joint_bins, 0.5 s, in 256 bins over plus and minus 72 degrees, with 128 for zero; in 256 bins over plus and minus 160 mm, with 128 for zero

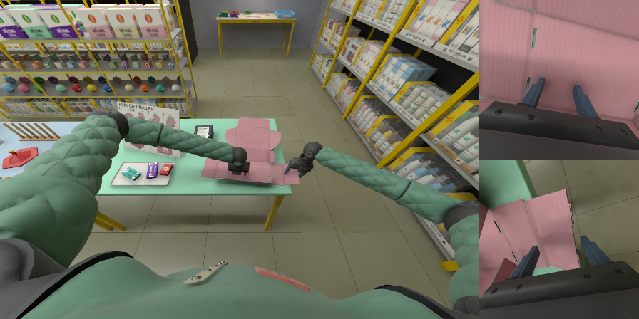R joints 44 50 -69 102 67 -72 47, 693 -247 26, 0 21 -98, -1 -98 -21, 80. L joints 74 32 -112 106 53 -64 86, 674 64 16, 21 0 -98, -2 -100 0, 56. Torso joints 819. Base. Head 6 50. Camera 138 5 793, 64 7 -77, 10 -99 0

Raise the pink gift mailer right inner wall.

133 124 125 132 125 119 137 155 128 128 128 128 128 128 128 131 128 128 128 128 128 128
